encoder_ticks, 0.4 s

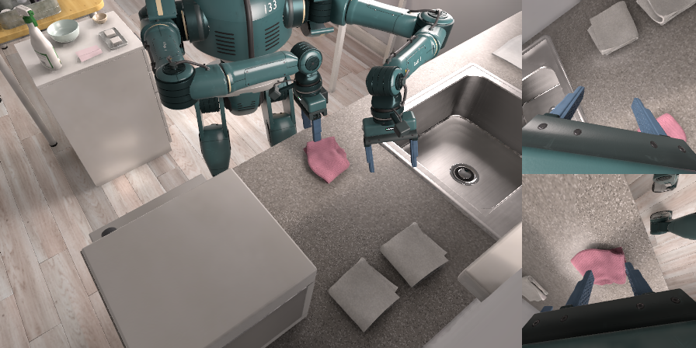R joints 96 -1 -90 99 -96 85 5, 364 118 92, 20 10 -98, -97 -9 -21, 56. L joints 91 50 -84 102 69 -89 32, 542 260 122, 39 15 -91, -27 -92 -27, 85. Torso joints 404. Base. Camera 1049 -163 848, -60 12 -79, 22 98 -2
3141,2032,1019,3176,952,3014,2110,56,3087,2615,1091,3213,2829,1030,2416,85,404,0,0,2048

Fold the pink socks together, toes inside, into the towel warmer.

3124,1984,1001,3130,931,2996,2113,56,3087,2616,1091,3214,2829,1030,2415,85,404,0,0,2048
